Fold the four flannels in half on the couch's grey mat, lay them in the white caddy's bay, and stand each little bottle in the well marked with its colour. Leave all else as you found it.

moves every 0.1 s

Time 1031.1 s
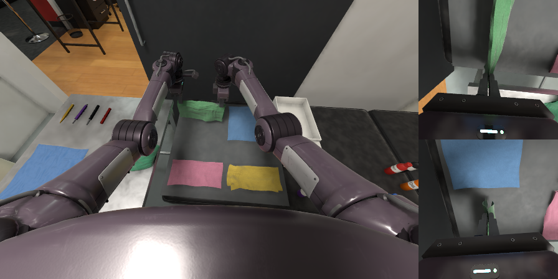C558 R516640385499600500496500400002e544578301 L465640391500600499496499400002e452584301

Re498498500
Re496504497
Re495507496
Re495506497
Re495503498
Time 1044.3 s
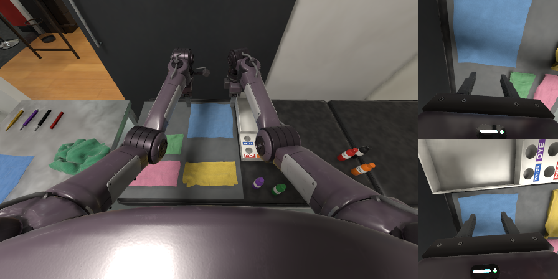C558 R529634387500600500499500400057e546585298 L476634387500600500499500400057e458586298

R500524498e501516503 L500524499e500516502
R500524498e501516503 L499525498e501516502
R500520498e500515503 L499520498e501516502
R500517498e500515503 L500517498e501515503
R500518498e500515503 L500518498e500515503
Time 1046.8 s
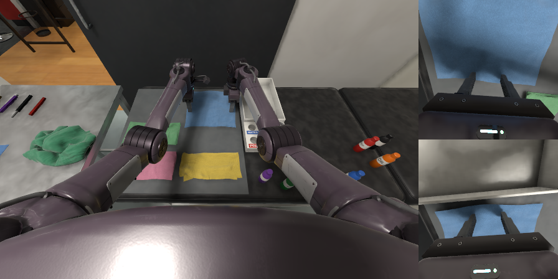C558 R529644387500600500499500400057e547586298 L477644388500600500499500400057e458587298

R500507498 L500507498
R501505498 L500505498
R501503498 L499503498
R500502498 L499502498
R500501498500500500497 L500501498500500500497
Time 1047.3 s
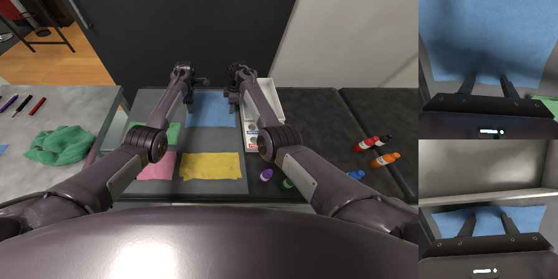C558 R529647387500600500499500400057e547586298 L477647388500600500499500400057e459587298

L500502498500500500496
R500502498 L499502498500500500509
hold
hold
R500502498500500500492 L500502498500500500493
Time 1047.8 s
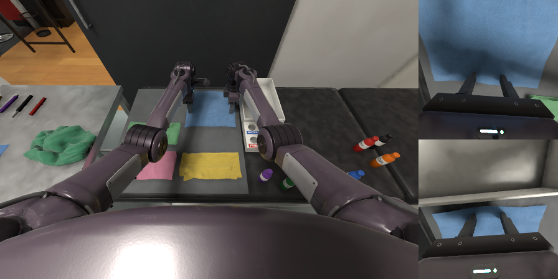C558 R529647388500600500499500400048e547585299 L477647388500600500499500400055e459586299

hold
L499502498500500500490
hold
R500502497500500500490 L499502498500500500491
R500502497500500500490
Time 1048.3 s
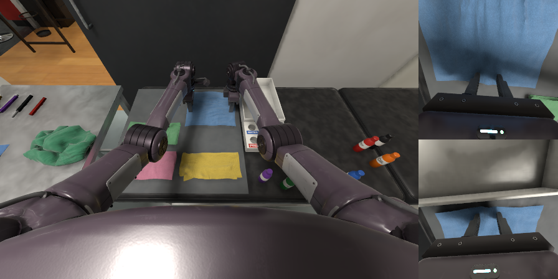C558 R529647388500600500498500400037e547585299 L477647388500600500499500400037e459586299

hold
hold
R500502498500500500492 L500502498500500500491
hold
hold
hold
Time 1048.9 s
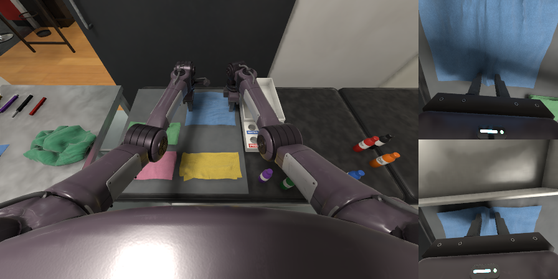C558 R529647388500600500498500400030e547585299 L477647388500600500499500400029e459586299

R500502498500500500490 L499502498500500500492
R500502498500500500490
hold
hold
R500502497500499501492 L499502498500500500490
L499502498500500500490
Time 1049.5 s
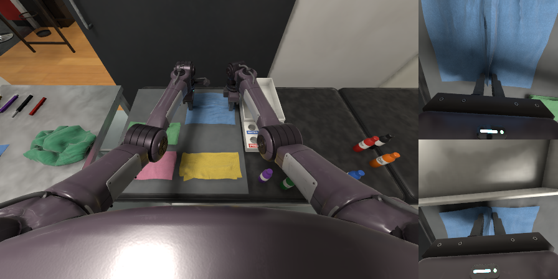C558 R529647388500600500499500400020e547586299 L477647388500600500499500400015e459586299

R500502497499500500500
hold
hold
hold
R500502498500500500494 L499502498500500500494
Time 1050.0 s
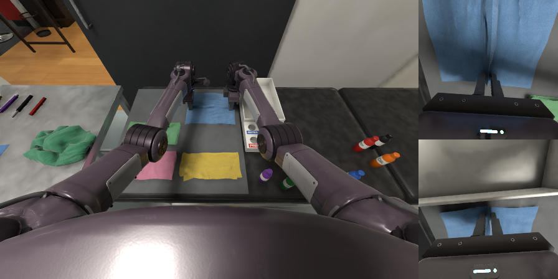C558 R529647388500600500499500400012e547585299 L477647388500600500499500400012e459586299

R500502498500500500494 L499502498500500500494
L500502497
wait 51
R500500498 L499500497
R500495498e500492501 L499495497e500490502
R500488498500500500495e500483501 L500488497e500481503
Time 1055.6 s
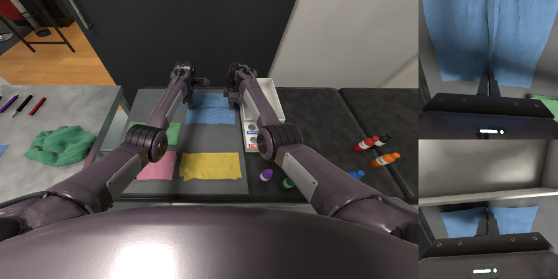C558 R529647387500600500499500400003e547585298 L477647388500600500499500400003e459586298

R500479497e500477502 L500479497500500500495e500476503
R500474496e500477502 L499474497e500475503
R501475497e500476502 L499475497e501475503
R500477498e500475503 L499477498e501475503
R500480498e500475503 L500480498e500475503
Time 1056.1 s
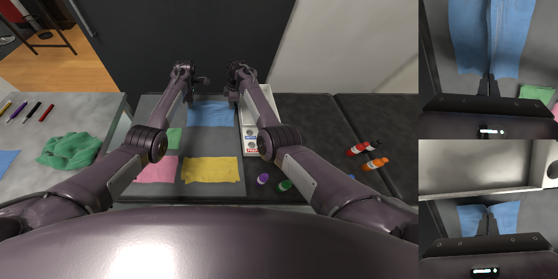C558 R529645387500600500499500400002e547586298 L477645388500600500499500400002e459587298

R500481498e500475503 L500481498e500475503
R500480498e501475503 L499480498e500475503
R500479498e501476503 L499480498e500476503
R501480497e500477503 L500480498e500477503
R501482497e500476503 L500481498e501476503
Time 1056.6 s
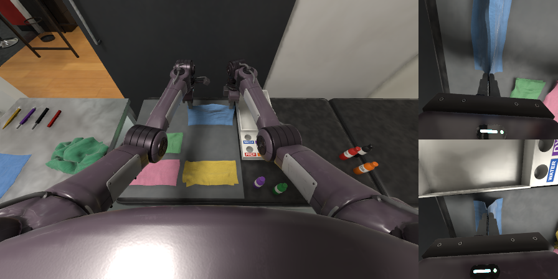C558 R529645387500600500499500400002e547586298 L477645388500600500499500400002e459587298

R500482498e500475503 L499481498e501476503
R500482498e500476503 L500482498e500476503
R500481497e500476503 L500482497e500476503
R500484497e501474503 L499484497e501475503
R500489498e500477504 L499489498e501478504
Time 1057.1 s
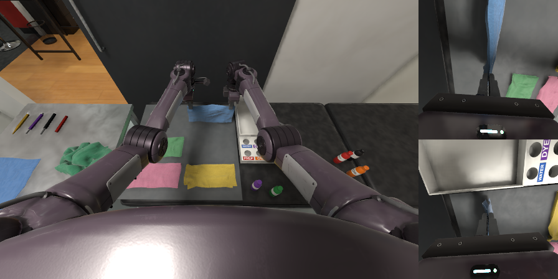C558 R529647387500600500499500400002e547586298 L477646387500600500499500400002e459587298

Re500487504 L500496498e500487504
Le500494503
hold
hold
hold
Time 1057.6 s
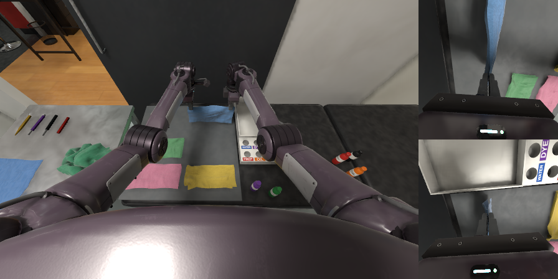C558 R529647387500600500499500400002e547585298 L477647387500600500499500400002e459587298

hold
R500499493501500500500 L499498494501499500500
R500499489 L499498490
R500498484502500500500 L499498484502500500500
R500497480503500500500 L499497480503500500500
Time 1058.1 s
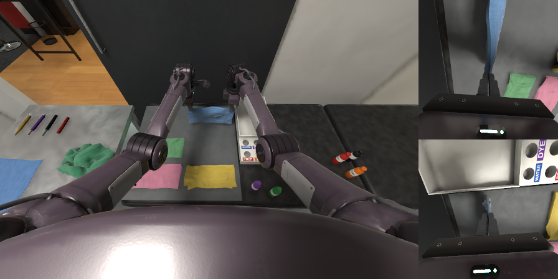C558 R529647383500600502499502400002e547593293 L477647384500600502499502400002e458593293

R500497477503500500500 L499497478503500500500
R499497478503500500500 L499497478503500500500
R499499478503500500500 L499499478503500500500
R499499476502500500500 L499499477503500500500
R499499475502500500500 L500499475503500500500
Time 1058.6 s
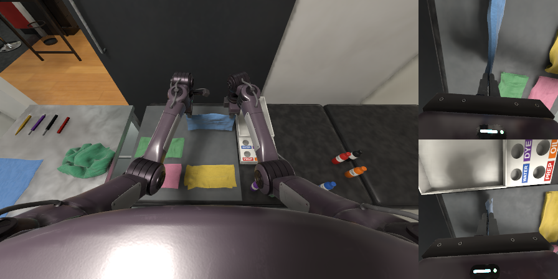C558 R528646373500600507499507400002e548607280 L476646374500600507499507400002e454607281

R499499473503500500500 L499499473503500500500
R500500472503500500500 L499499472503500500500
R500500472503500500500 L500500472503500500500
R499500473503499500500 L500501473503500500500
R499500473503499500500 L499500473503500500500
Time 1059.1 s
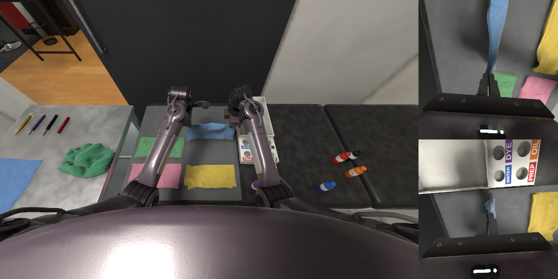C558 R528646357500599514499514401002e549616265 L476646358500599514499514401002e449616267

R500500472503500500500 L499500473503500500500
R500500472503500500500 L499500472503500500500
R499500473503500500500 L499500472503500500500
R500500475503500500500 L500500474503500500500
R500501478502500500500 L500501478
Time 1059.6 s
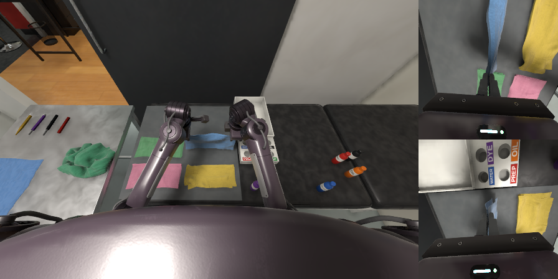C558 R528647342500598520499520402002e552621250 L476647343500598520499520402002e442621253

R500502481 L500502482
R500503484 L499502484
R500502485 L500502485
R500502484 L500502484
R500503485 L500502485
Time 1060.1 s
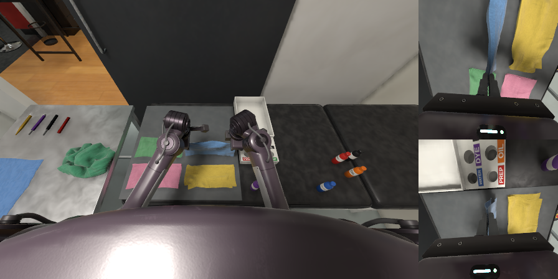C558 R528648333500598520499520402002e555623241 L476648334500598521499521402002e437622246

R500504488 L500504488
R500505492499500500500 L500506493499500500500
R500508500498500500500 L500509499497500500500
R500512506496500500500 L500511505497500500500
R500513508496500500500 L500512508497500500500
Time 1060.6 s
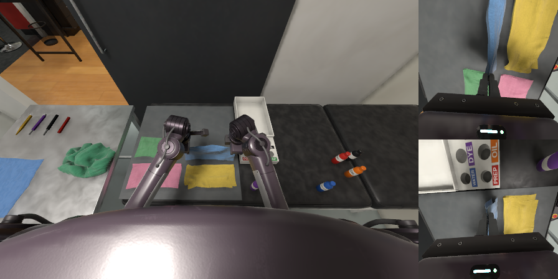C558 R527653332500599517499517401002e555623240 L476652332501598517499517402002e438622244

R500512509496500500500 L500513509496500500500
R500512510497500500500 L500512510496500500500
R500512510497500500500 L500511511496500500500
R501511511496500500500 L501511511496500500500
R501511512496500500500 L500511511497500500500
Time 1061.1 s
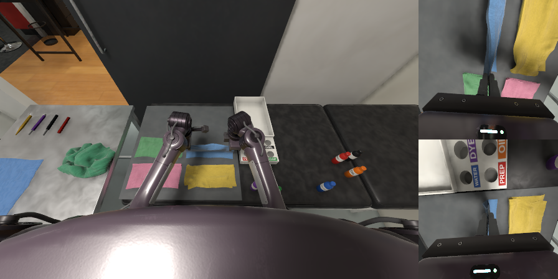C558 R527659337500599510499510401002e552622247 L476659337501600510499510400002e444622250

R500511511497500500500 L500512512497500500500
R499511511497500500500 L500512511496500500500
R500511511496500500500 L500511511496500500500
R501512511496501500500 L500511511497500500500
R500511511496500500500 L500511511496500500500
